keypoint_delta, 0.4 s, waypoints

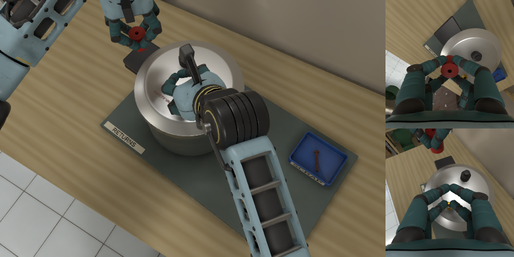R -44 552 329, -37 67 64, 87 0 49, 0, tips 19 -6 130, 19 7 131, -19 7 131, -19 -11 131. L -128 517 417, 0 100 0, 98 0 21, 8, tips 19 12 130, 19 -13 130, -19 -6 131, -19 8 130. Base. Camera 807, -4 92 40, 100 5 0

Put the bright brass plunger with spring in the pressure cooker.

R499508500501500501501500501t500502499i500496498m500494498r500507497 L500500500492500498508500501t499491496i504512495m503508496r503495498 B500500500
